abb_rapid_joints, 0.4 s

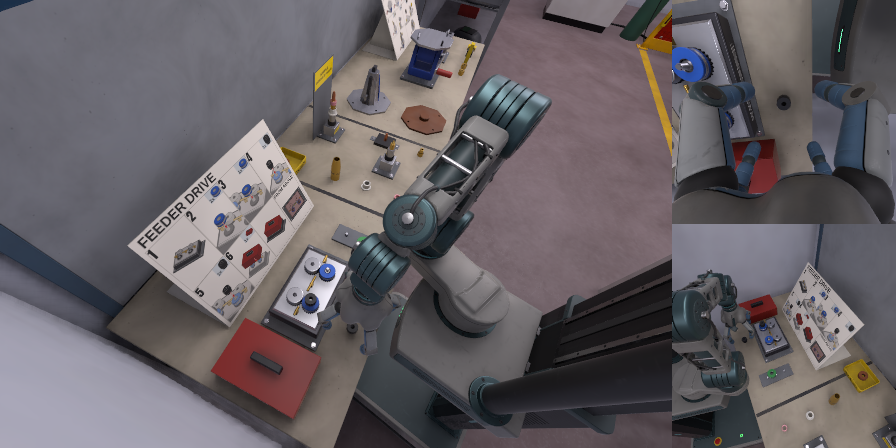R joints 16 -98 -9 133 0 56 -57, 254 201 875, 0 -1 -100, -76 65 0, 108, tips 0 -62 158, 65 0 158, 0 64 158, -65 0 158. Torso joints 491. Base. Camera 209 423 1529, 28 -50 -82, -81 -59 7
MoveAbsJ [16.1,-98.4,-9.1,133.2,0.2,56.2,-57.0], vmax, fine, tool0;
g_MoveTo 107.8;
Set_thumb [0.0,-62.4,157.6];
Set_index [64.9,0.0,157.6];
Set_middle [0.0,64.4,157.7];
Set_ring [-64.9,0.0,157.6];
Set_torso [490.9];
Set_base [0.0,0.0,0.0];

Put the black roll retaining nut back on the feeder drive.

MoveAbsJ [16.0,-98.4,-8.2,135.0,0.2,53.1,-59.9], vmax, fine, tool0;
g_MoveTo 73.4;
Set_thumb [0.0,-42.9,157.7];
Set_index [45.8,0.0,157.6];
Set_middle [0.0,46.0,157.7];
Set_ring [-45.8,0.0,157.6];
